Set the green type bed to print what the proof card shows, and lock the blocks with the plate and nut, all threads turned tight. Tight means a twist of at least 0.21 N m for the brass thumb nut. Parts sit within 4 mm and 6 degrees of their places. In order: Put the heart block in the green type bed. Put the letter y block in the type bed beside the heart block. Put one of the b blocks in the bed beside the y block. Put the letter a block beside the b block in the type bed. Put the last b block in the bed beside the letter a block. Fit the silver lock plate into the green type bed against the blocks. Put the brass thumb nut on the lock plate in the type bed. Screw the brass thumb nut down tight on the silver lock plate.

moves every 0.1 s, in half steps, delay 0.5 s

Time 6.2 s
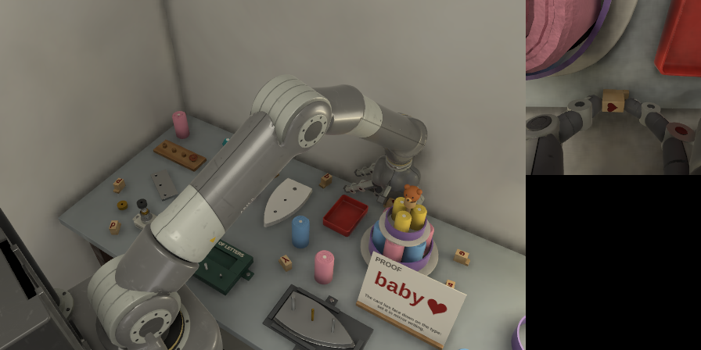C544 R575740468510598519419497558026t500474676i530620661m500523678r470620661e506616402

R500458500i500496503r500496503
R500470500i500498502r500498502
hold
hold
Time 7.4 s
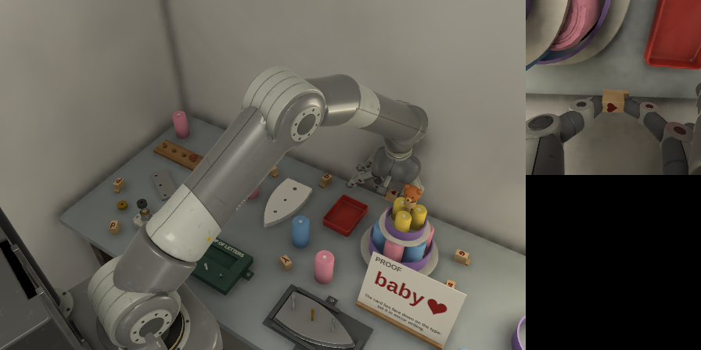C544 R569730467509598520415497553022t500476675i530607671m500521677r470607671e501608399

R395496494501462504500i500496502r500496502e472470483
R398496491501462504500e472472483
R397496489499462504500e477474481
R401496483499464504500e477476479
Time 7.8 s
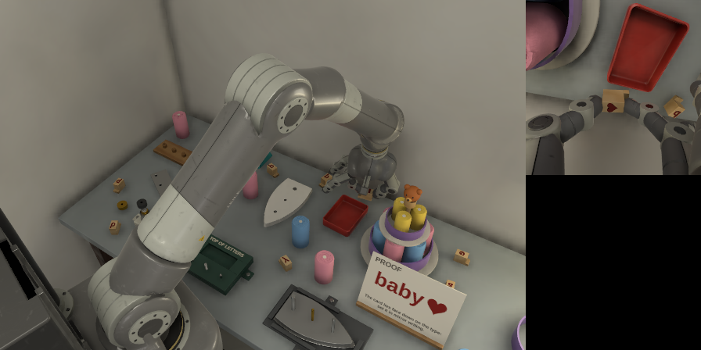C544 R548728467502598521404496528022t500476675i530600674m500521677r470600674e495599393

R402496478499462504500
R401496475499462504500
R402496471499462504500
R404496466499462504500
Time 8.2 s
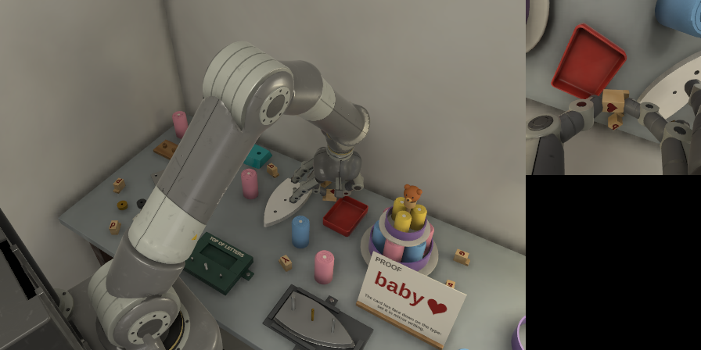C544 R525727465494598521400494500022t500476675i530596676m500521677r470596676e489593389

R405496462499464504500
R406496458499464504500e493486469
R407498456497462503500e507490460
R410498453497462503500e511494462
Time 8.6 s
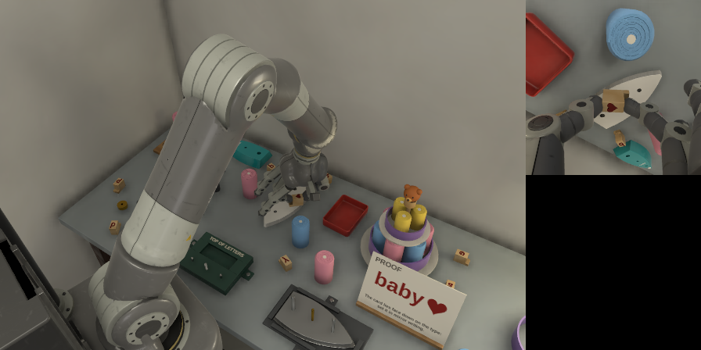C544 R505726460488598518404493475022t500476675i530596676m500521677r470596676e483587384

R410498453499462504500e513498464
R410500453499464504500e515500469
R417504455497466503500e521506479
R430508463497472503500e524510488
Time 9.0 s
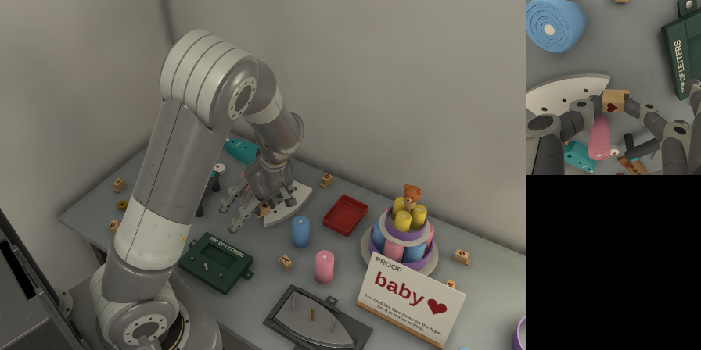C544 R484725451482597513415492448022t500476675i530596676m500521677r470596676e481584377

R451516475499480502500e522512502
R471518485499488502500
R486512492499494502500
R496504499
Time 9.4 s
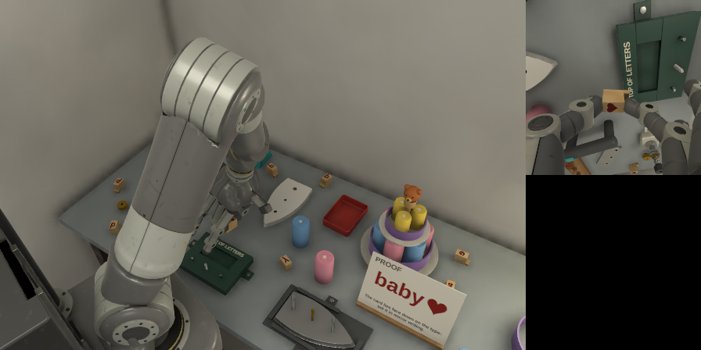C544 R462725439478597505435490425022t500476675i530596676m500521677r470596676e483583371

hold
hold
R501504498
R499508496
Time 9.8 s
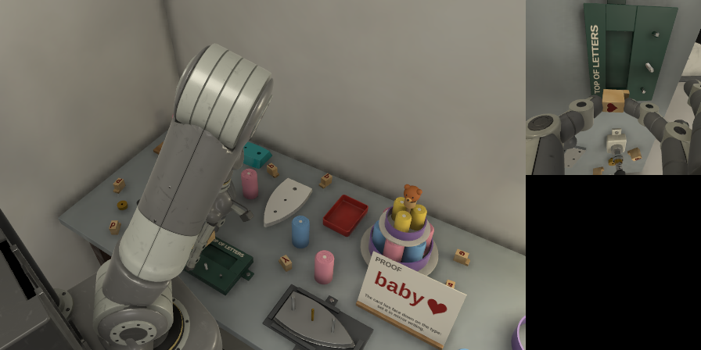C544 R455728435477597503444489418022t500476675i530596676m500521677r470596676e486585372

R499520498
R501530498
R500530500
R500520500
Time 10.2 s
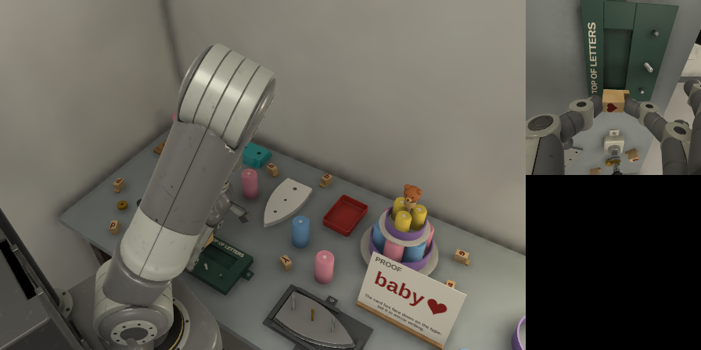C544 R455729435477597503444489418022t500476675i530596676m500521677r470596676e486585372

R499512502500500500500
R499506504
R498502501506500495500
R494500498510500493500
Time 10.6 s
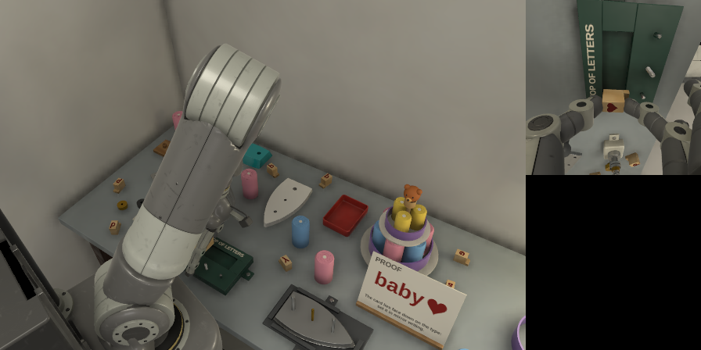C544 R455734434476597503444489418022t500476675i530596676m500521677r470596676e489588377

R495502496510500493500
R497504497508500494500
R499502498505500497500
hold
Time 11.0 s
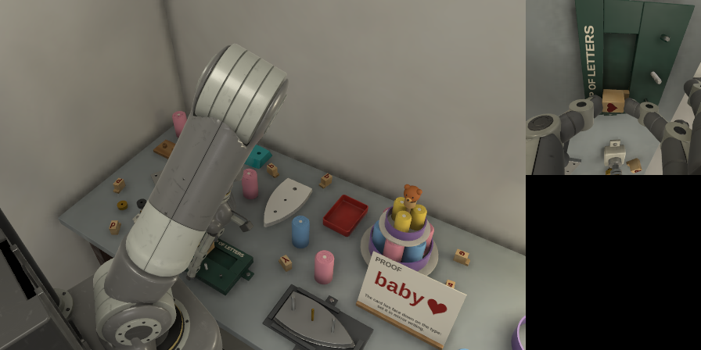C544 R454736435477597503444489418022t500476675i530596676m500521677r470596676e488588378

hold
hold
Rt500510496i500499500m500485495r500499500
Rt500504499m500495499
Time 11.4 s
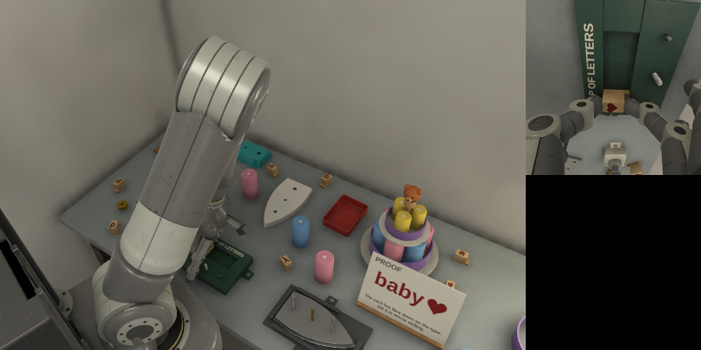C544 R453737434481598510444498417022t500476675i530596676m500521677r470596676e483585378

Rt500499500i500501500m500501500r500501500
Rt500498500i500501500m500502500r500501500
Rt500496500m500503500
hold
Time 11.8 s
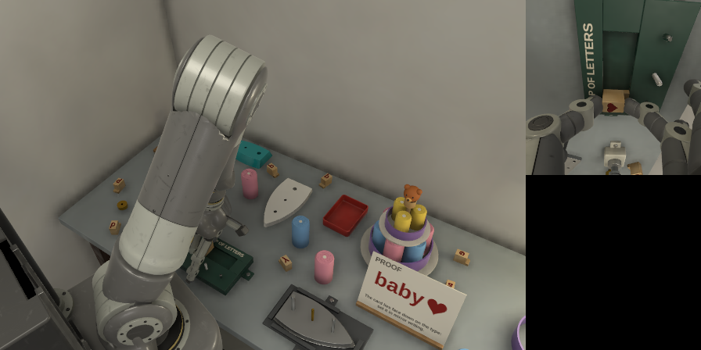C544 R453737434481598510444498417023t500476675i530595676m500522677r470595676e483585378

Rt500497500
Ri500513493m500502500r500513493
Ri500520488m500502500r500520488
Rt500499500i500520487m500502500r500520487
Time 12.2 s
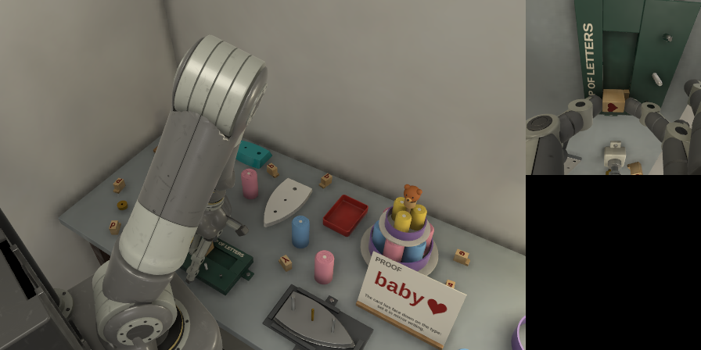C544 R453737434481598510444498417028t500473676i530596676m500524678r470596676e483585378

Ri500516488r500516488
Ri500510492r500510492
Ri500507494r500507494
hold
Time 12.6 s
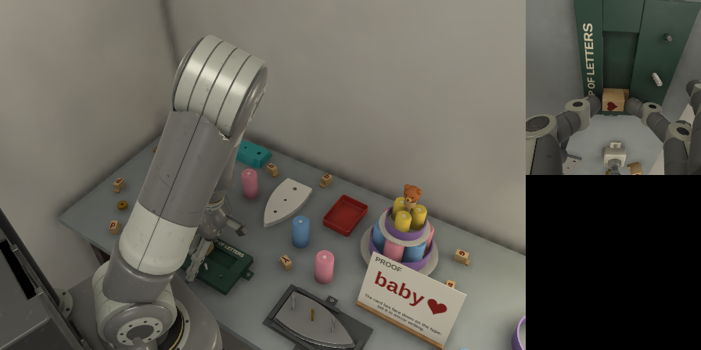C544 R453737434481598510444498417033t500471676i530607671m500526678r470607671e483585378

Ri500502498r500502498
R500496500t500499500m500501500
R500482500
R502466499500504500500
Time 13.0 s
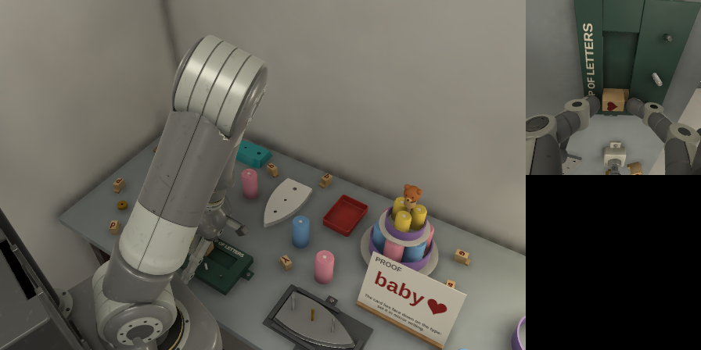C544 R453737434481598510444498417034t500470676i530622659m500528678r470622659e483585378

R516456494499520498500
R531456493497538497500
R545468490495552496500
R554484487494564498500
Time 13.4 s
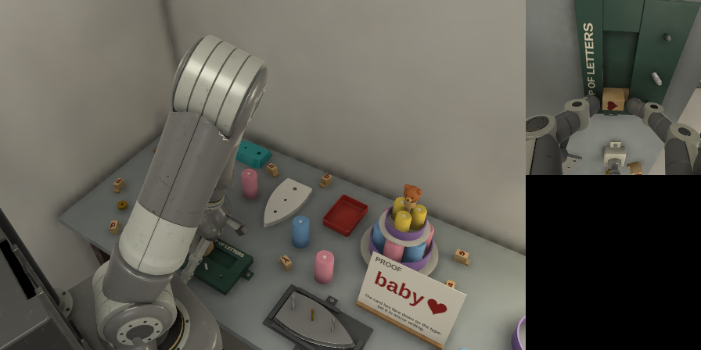C544 R453734434481598510443498418035t500470676i530624657m500528678r470624657e483584376

R556494485494568498500
R556498485492568498500
R556500487492568498500
R556502487492566498500
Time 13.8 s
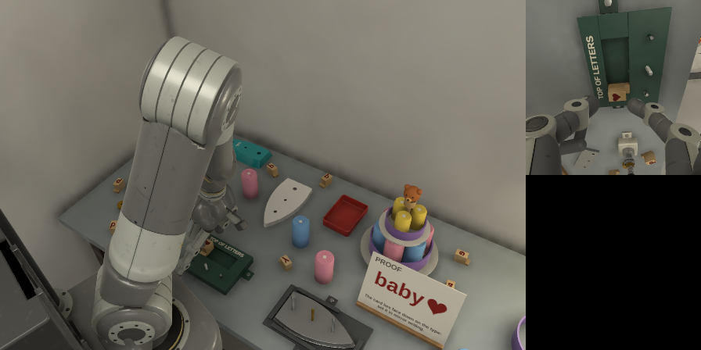C544 R461726432488598512420498440036t500469676i530624657m500528678r470624657e473578366

R556504485492566500500
R558506486491566502500
R558508488493568502500
R556508487493568502500
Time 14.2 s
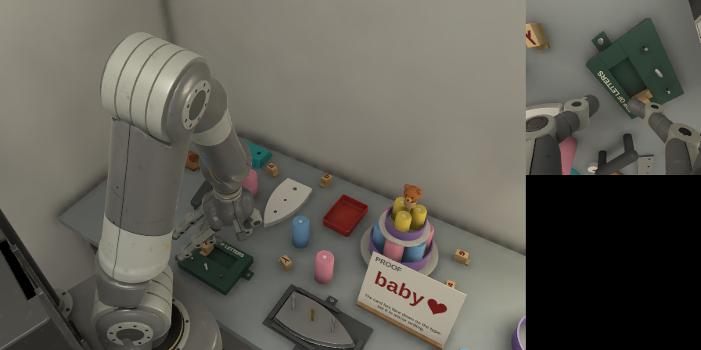C544 R472726430494599512402496482036t500469676i530624657m500528678r470624657e466576366

R556510485493566502500
R558510486495566503500
R551512488494560505500
R543514490494550505500
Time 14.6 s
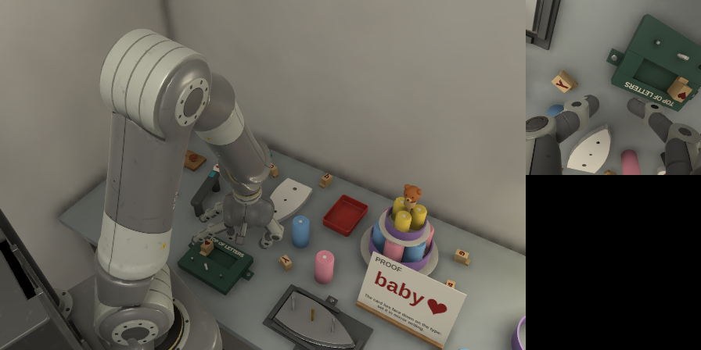C544 R487727426498600508408495540036t500469676i530624657m500528678r470624657e468577368

R531520493498538501500
R521520494500524500500
R509512496500510500500
hold
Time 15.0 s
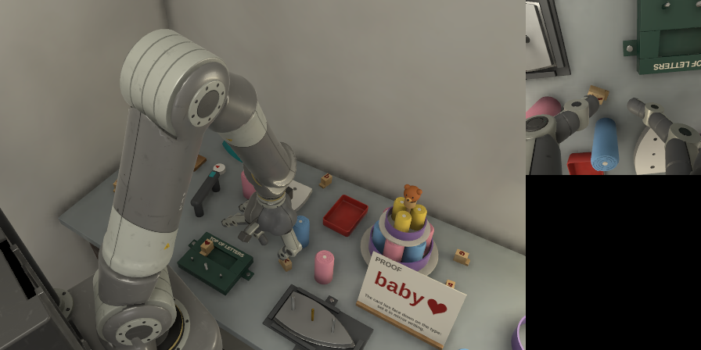C544 R497730424498600505433495574036t500469676i530624657m500528678r470624657e473579371

hold
hold
R499514502
R498530501500502500500
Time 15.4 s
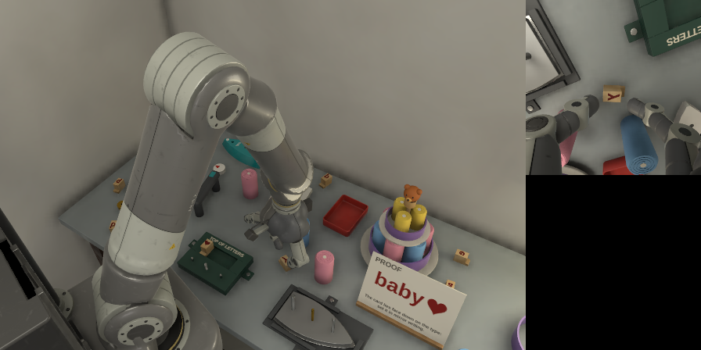C544 R502733423497600504450495586036t500469676i530624657m500528678r470624657e478581373

R499532502
R500526500t500504500m500496500
R500516500t500505500m500495500
R498510499m500495500
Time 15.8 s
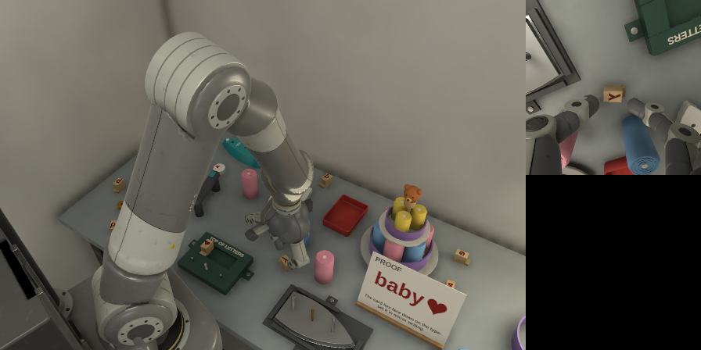C544 R502735423497600504450495586036t500469676i530624657m500528678r470624657e479582374

Rt500504500m500495500
Rt500504500m500495500
Rt500501500m500499500
Rt500505499i500498502m500491497r500498502
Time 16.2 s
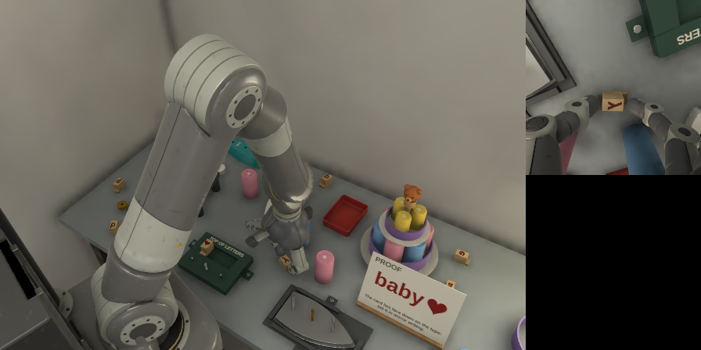C544 R502740423497600504450495587029t500473676i530624657m500525678r470624657e483585377

R500498500502498501500t500510496i500493506m500483493r500493506
R498484501502494501500t500514495m500478491
R491470502500488500500i500492506r500492506
R478464504500472500500t500514495i500492506m500479492r500492506
R467466507502456501500i500492506r500492506
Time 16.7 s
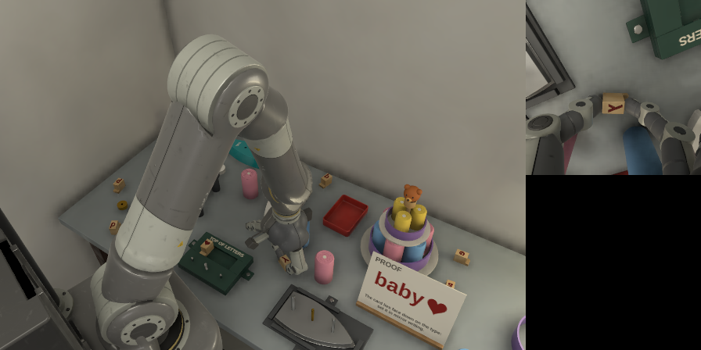C544 R502741423497600504450495587025t500475676i530624657m500523678r470624657e483585378

R460470509503444503500i500492505r500492505
R454476509503438505500i500492505r500492505
R451482511501436504500i500492505r500492505
R450486513501434502500i500492505r500492505
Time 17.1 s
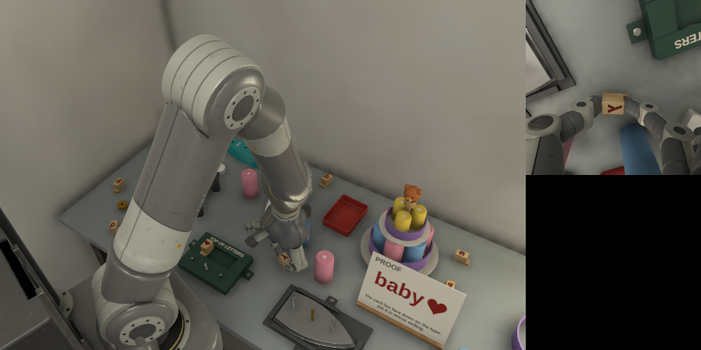C544 R501736423497600505444494582022t500476675i530616664m500521678r470616664e479582374

R450488513501434502500i500492504r500492504
R451490511501434504500
R451492511500434506500
R453494511501434504500i500496502r500496502
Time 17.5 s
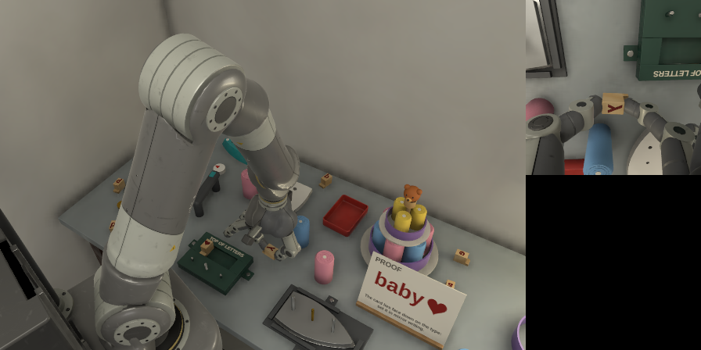C544 R491730425493600504414492551022t500476675i530607670m500521678r470607670e476580369

R451494511499436504500
R449494510499436504500
R450496513499434504500
R452498513499436504500
